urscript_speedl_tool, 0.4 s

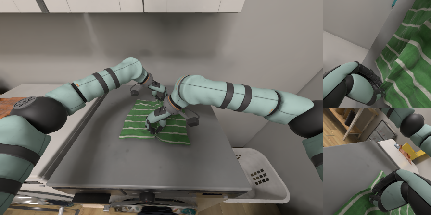R -21 336 241, -3 100 0, -100 -3 -4, 0, tips 14 36 102, 18 47 104, 3 46 104. L -9 336 443, 2 97 25, -100 3 -5, 0, tips 13 -35 102, 18 -48 104, 3 -49 104. Base. Head 0 24. Camera 465, 0 67 74, 100 0 0

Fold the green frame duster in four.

speedl(in_tool([0.000, 0.002, -0.076, 0.10, 0.07, 0.00]), a=5) # right
rq_move(255) # right
set_thumb([0.000, 0.000, 0.000]) # right
set_index([0.000, 0.000, 0.000]) # right
set_middle([0.000, 0.000, 0.000]) # right
speedl(in_tool([-0.017, -0.003, -0.073, 0.06, -0.13, -0.01]), a=5) # left
rq_move(255) # left
set_thumb([0.000, 0.000, 0.000]) # left
set_index([0.000, 0.003, 0.001]) # left
set_middle([0.000, 0.000, 0.000]) # left
set_base([0.000, 0.000, 0.000])
set_head([0.00, 0.00])
